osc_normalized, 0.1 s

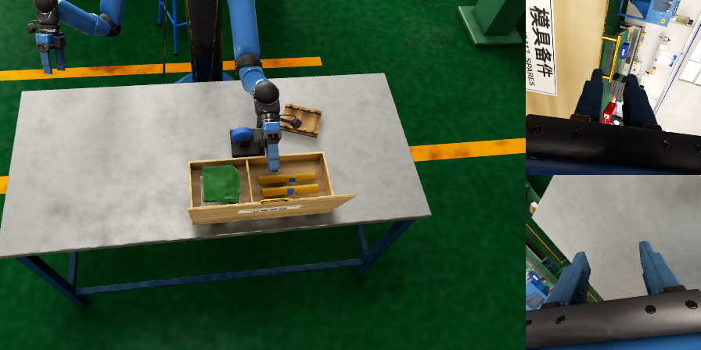R 553 -313 1038, 59 18 -79, -81 4 -59, 61. L 774 555 1193, 87 39 -31, 28 13 95, 27. Base. Camera 1420 626 2312, -48 -7 -88, -28 96 8

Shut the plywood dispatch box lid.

[0.000, 0.000, 0.000, 0.000, 0.000, 0.000, -0.29, 0.054, 0.018, -0.019, 0.006, 0.000, -0.001, 0.46, 0.000, 0.000, 0.000]
